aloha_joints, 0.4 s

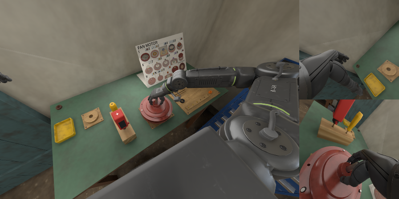R joints 81 79 -101 127 83 -39 -12, 397 -220 88, -1 -1 -100, 53 85 -1, 36, tips 14 13 104, 20 63 105, 4 61 105, -9 36 47, -18 35 43. L joints 147 61 -129 114 91 -67 49, 503 269 347, 0 0 -100, -100 0 0, 81, tips 13 10 103, 18 -89 104, 3 -90 105, -11 -90 102, -24 -88 86. Torso joints 714. Base. Camera 119 -34 567, 53 -27 -80, -46 -89 0
[2.561, 1.059, -2.244, 1.981, 1.581, -1.169, 0.863, 1.00, 0.013, 0.010, 0.103, 0.018, -0.089, 0.104, 0.003, -0.090, 0.105, -0.011, -0.090, 0.102, -0.024, -0.088, 0.086, 1.412, 1.374, -1.762, 2.220, 1.457, -0.688, -0.201, 0.45, 0.014, 0.013, 0.104, 0.020, 0.063, 0.105, 0.004, 0.061, 0.105, -0.009, 0.036, 0.047, -0.018, 0.035, 0.043, 0.714, 0.000, 0.000, 0.000]

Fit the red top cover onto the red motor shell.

[2.565, 1.063, -2.244, 1.986, 1.580, -1.172, 0.865, 1.00, 0.013, 0.010, 0.103, 0.018, -0.089, 0.104, 0.003, -0.090, 0.105, -0.011, -0.090, 0.102, -0.024, -0.088, 0.086, 1.401, 1.379, -1.767, 2.230, 1.437, -0.675, -0.191, 0.27, 0.015, 0.049, 0.091, 0.018, 0.045, 0.100, 0.005, 0.046, 0.099, -0.009, 0.036, 0.046, -0.018, 0.035, 0.043, 0.714, 0.000, 0.000, 0.000]
